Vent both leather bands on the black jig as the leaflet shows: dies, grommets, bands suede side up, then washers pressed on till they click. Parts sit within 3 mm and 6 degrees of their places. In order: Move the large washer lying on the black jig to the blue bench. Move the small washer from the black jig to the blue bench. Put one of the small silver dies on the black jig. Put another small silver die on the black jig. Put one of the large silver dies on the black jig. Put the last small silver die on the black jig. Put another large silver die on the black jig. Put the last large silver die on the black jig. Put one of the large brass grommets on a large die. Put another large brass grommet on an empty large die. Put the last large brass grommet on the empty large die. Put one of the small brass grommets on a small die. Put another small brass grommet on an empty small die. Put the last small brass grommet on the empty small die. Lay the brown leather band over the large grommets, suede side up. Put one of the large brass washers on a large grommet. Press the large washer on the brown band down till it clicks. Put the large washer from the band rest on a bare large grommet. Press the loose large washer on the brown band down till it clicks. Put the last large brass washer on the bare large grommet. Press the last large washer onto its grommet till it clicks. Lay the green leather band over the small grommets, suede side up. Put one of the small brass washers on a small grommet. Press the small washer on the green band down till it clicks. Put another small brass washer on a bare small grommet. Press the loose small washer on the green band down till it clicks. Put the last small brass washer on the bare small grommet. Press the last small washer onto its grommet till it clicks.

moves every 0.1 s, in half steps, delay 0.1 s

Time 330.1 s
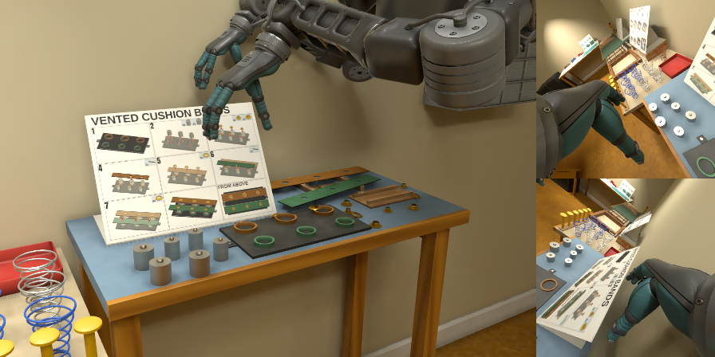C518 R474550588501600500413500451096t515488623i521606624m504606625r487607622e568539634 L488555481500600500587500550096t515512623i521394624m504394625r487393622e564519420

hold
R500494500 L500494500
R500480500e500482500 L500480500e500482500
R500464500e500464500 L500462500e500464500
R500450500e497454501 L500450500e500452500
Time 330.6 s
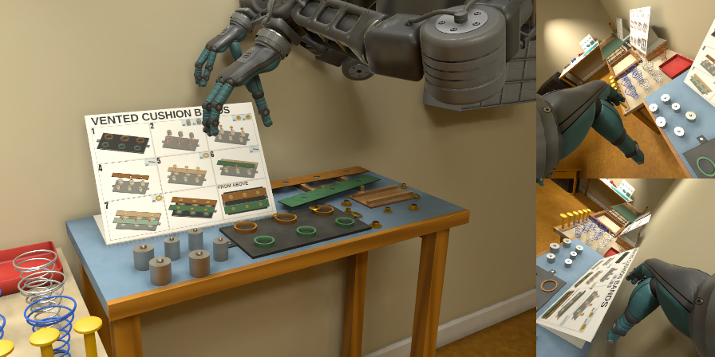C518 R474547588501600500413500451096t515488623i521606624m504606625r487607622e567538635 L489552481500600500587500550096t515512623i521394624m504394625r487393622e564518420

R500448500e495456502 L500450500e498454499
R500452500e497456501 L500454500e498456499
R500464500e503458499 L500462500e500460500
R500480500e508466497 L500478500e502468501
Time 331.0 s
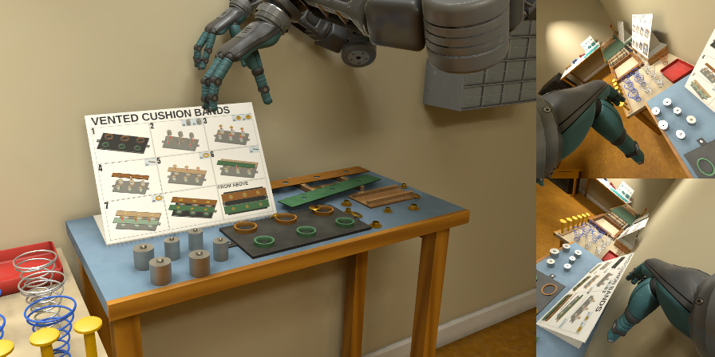C518 R474537588501600500413500451096t515488623i521606624m504606625r487607622e567529635 L488542481500600500587500550096t515512623i521394624m504394625r487393622e564508420

hold
hold
hold
hold
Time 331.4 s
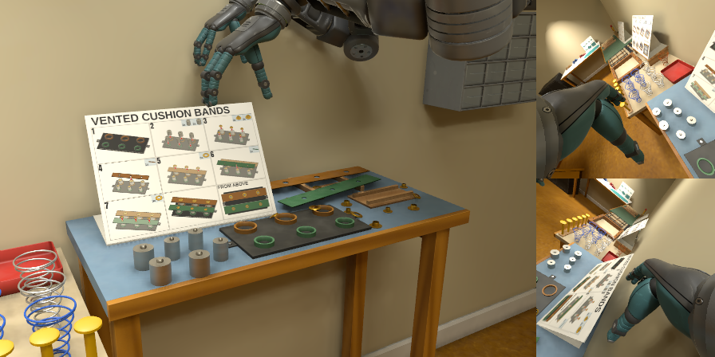C518 R474535588501600500413501451096t515488623i521606624m504606625r487607622e568525634 L489540481500600500587500550096t515512623i521394624m504394625r487393622e564504420

R499500497 L502498501500502500500
R497514481 L505500504500514500500
R493534462500502500500 L508500506500528500500
R489554438 L511500505500536500500
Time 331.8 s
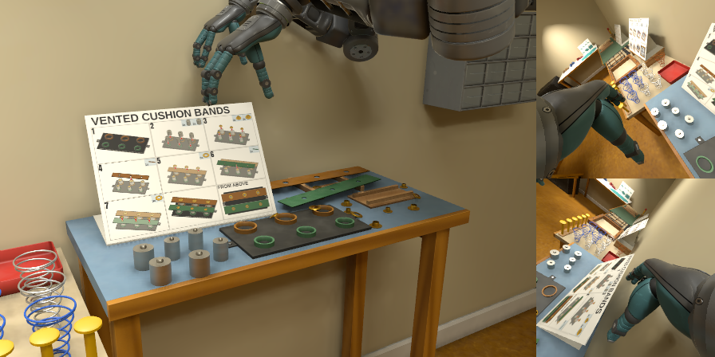C518 R474537586501600500413501451096t515488623i521606624m504606625r487607622e567525634 L489540482500600500590500544096t515512623i521394624m504394625r487393622e564504419

R487568422500502500500 L511498505502536501500
R491574413500502500500 L511500505502536501500
R497572409499502502500 L511500505500536500500
R509568407499504502500 L511500505500536500500
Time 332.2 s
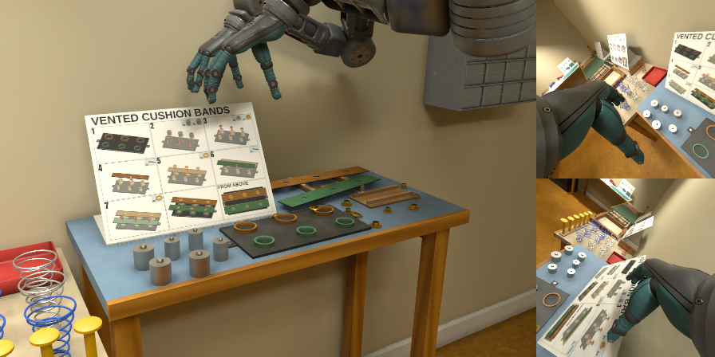C518 R472551569501600500412501453096t515488623i521606624m504606625r487607622e563529631 L491540483499600500598501519096t515512623i521394624m504394625r487393622e569503414

R520562406 L511500505500536500500e520484476
R534556406500496500500 L511500505501536498500
R546548407500486500500 L511500505503536499500
R560538411499482502500 L510500507502536501500
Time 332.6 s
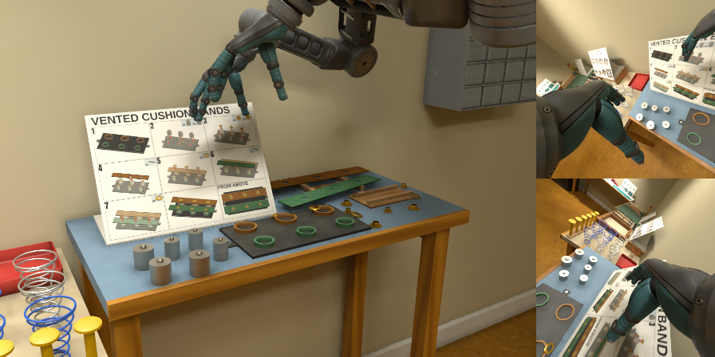C518 R477564550501600500412501452096t515488623i521606624m504606625r487607622e562535623 L493540484500600500600500493096t515512623i521394624m504394625r487393622e573500410

R572530414499480502500 L511500505500536500500
R581522418500478500500 L511500505500536500500
R586514422500478500500 L511500505503536499500
R588510426498478499500 L511500505503536499500
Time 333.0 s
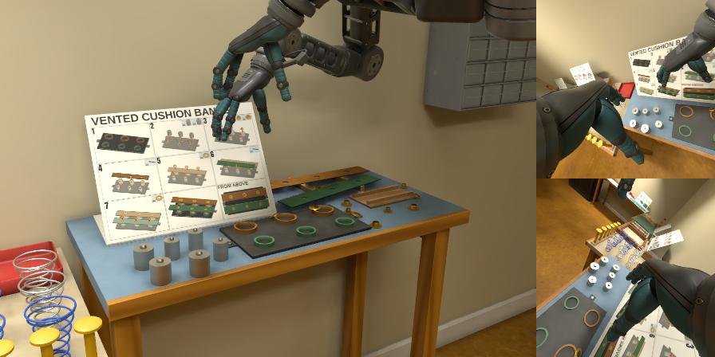C518 R492570532500600501420500440096t515488623i521606624m504606625r487607622e565537617 L496540485500600500594500467096t515512623i521394624m504394625r487393622e576498407

R590510427498478499500 L509500504500532500500
R590510427500478500500 L505500504500520500500
R590510427500478500500 L504500502500508500500
R590508427498478499500
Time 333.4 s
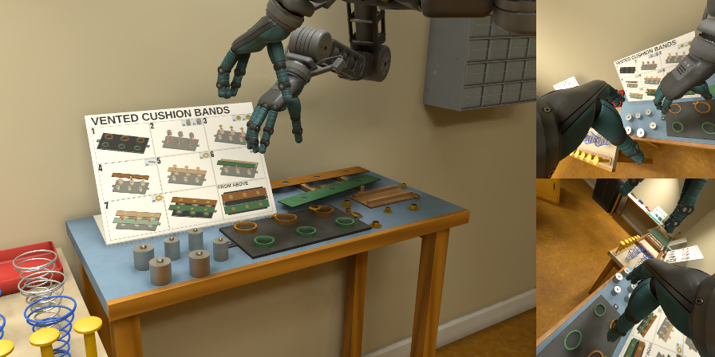C518 R513572515500600500432500427096t515488623i521606624m504606625r487607622e571539611 L497540486500600500587500450096t515512623i521394624m504394625r487393622e578496405

R590508427498478499500
R590510427500478500500
R584508430500478500500e501512468
R567506445500484500500e481514478
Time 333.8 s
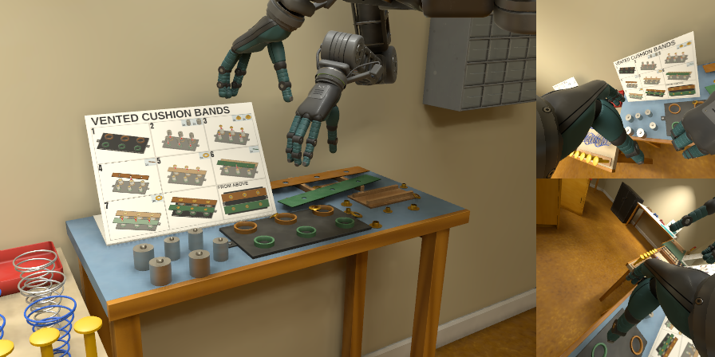C518 R532574500500600500444500417096t515488623i521606624m504606625r487607622e575541604 L497540486500600500587500450096t515512623i521394624m504394625r487393622e578496405

R546506461500488500500e481510485
R524504480e493504492
Re499502497 L500500500
hold
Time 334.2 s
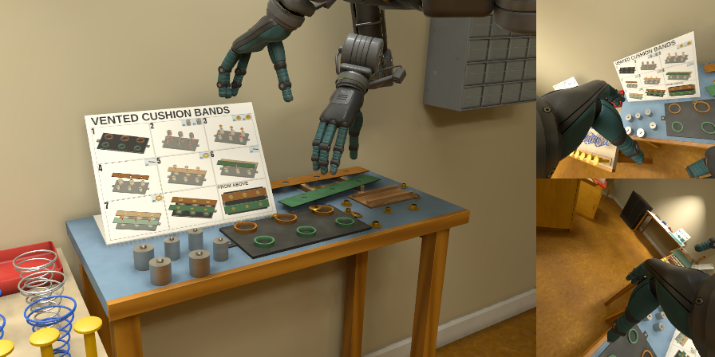C518 R538575495499600500449500414096t515488623i521606624m504606625r487607622e572543602 L497540486500600500587500450096t515512623i521394624m504394625r487393622e578496405

R499500502
hold
B500500497
B501500491
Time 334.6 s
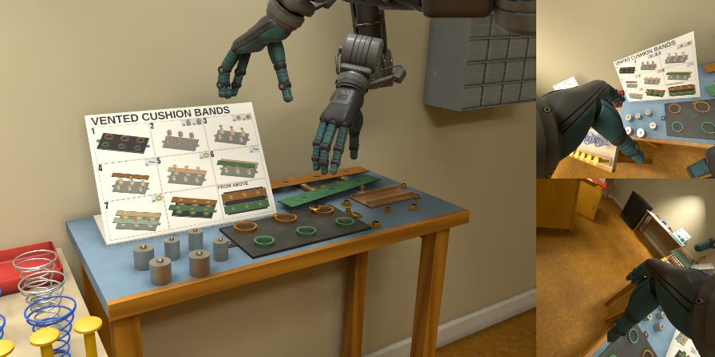C518 R538575495500600500449500414096t515488623i521606624m504606625r487607622e572543602 L497540486500600500587500450096t515512623i521394624m504394625r487393622e578496405

B503500484
B504500478
B505500472
B506500465
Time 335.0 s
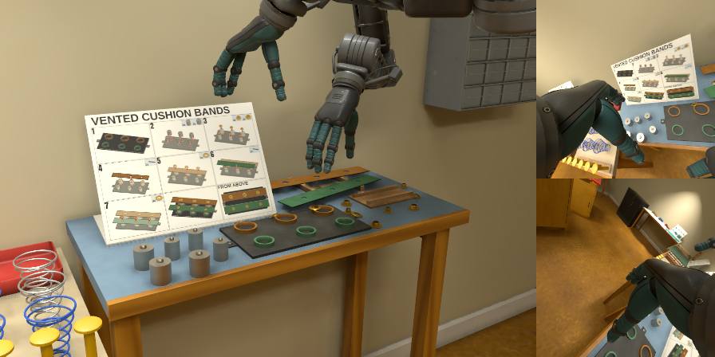C518 R535575498500600500444500417096t515488623i521606624m504606625r487607622e576543603 L493540491500600500583500445096t515512623i521394624m504394625r487393622e569496405

B507501459
B508501454
B509501448
B511501443
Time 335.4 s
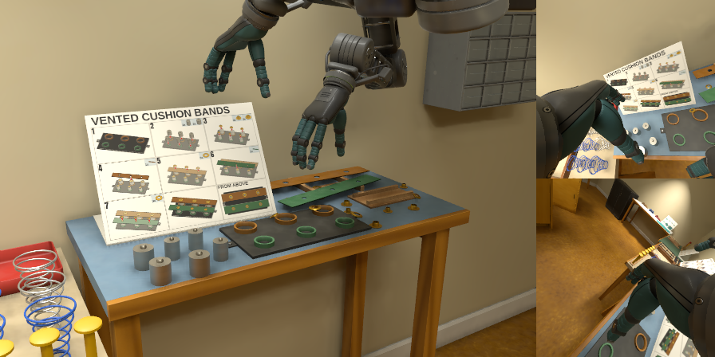C518 R530575503500600500435500424096t515488623i521606624m504606625r487607622e580543603 L488540501500600500577500436096t515512623i521394624m504394625r487393622e555496407

B512502438
B513503433
B514505428
B515506425
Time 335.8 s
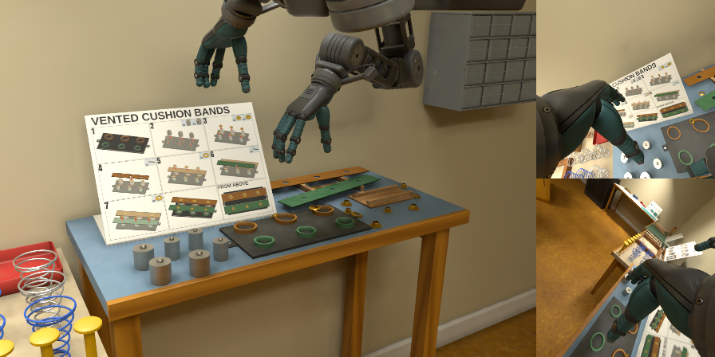C518 R521575512500600500422500437096t515488623i521606624m504606625r487607622e590543601 L480540518500600500564500423096t515512623i521394624m504394625r487393622e530496413

B516506422
B517507419
B517509416
B517511414
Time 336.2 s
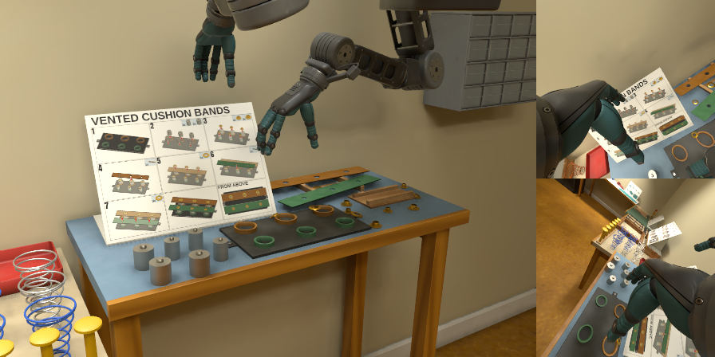C518 R513575525500600500408500460096t515488623i521606624m504606625r487607622e603543593 L474540541500600500542500409096t515512623i521394624m504394625r487393622e493496428

B517512413
B517514411
B516515411
B515515411
